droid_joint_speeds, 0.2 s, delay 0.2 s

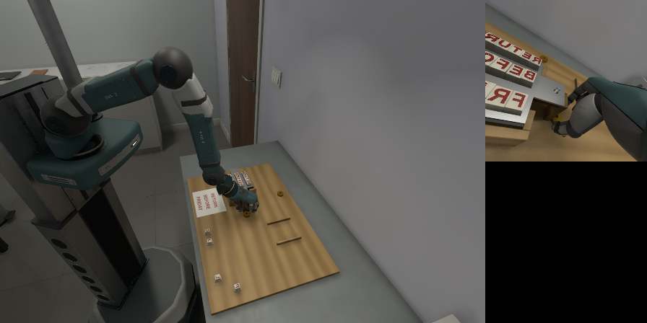R joints -14 62 112 -31 8, 552 140 49, -1 8 -100, 99 13 0, 23, tips 15 20 124, 15 73 125, 7 43 74. Torso joints 790. Base. Camera 667 -475 773, -17 77 -61, 98 22 1

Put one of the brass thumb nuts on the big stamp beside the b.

[0.00, 0.10, -0.06, -0.04, 0.00, 0.75, 0.000, 0.000, 0.000, 0.000, 0.000, 0.000, 0.000, 0.000, 0.000, 0.000, 0.000, 0.000, 0.00]
